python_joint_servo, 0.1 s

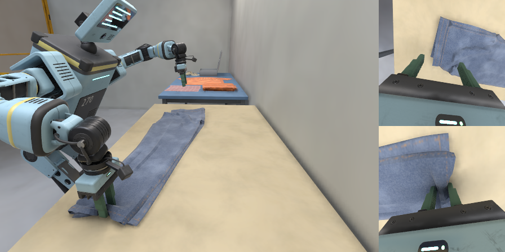R joints -34 95 52 90 96 -76 10, 431 -580 16, 1 6 -100, -12 -99 -6, 29. L joints -30 121 71 100 -80 87 -140, 535 354 193, 15 0 -99, 1 -100 0, 83. Torso joints 355. Base. Camera 686 -1017 405, -8 94 -34, 100 9 -1
right.servo_j([-0.597, 1.654, 0.909, 1.566, 1.669, -1.330, 0.173])
right.gripper.move(0.029)
left.servo_j([-0.527, 2.108, 1.235, 1.749, -1.398, 1.516, -2.447])
left.gripper.move(0.083)
torso.move(0.355)
base.move(0.000, 0.000, 0.000)

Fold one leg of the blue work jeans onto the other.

right.servo_j([-0.596, 1.656, 0.906, 1.578, 1.667, -1.326, 0.187])
right.gripper.move(0.022)
left.servo_j([-0.527, 2.109, 1.235, 1.747, -1.397, 1.516, -2.447])
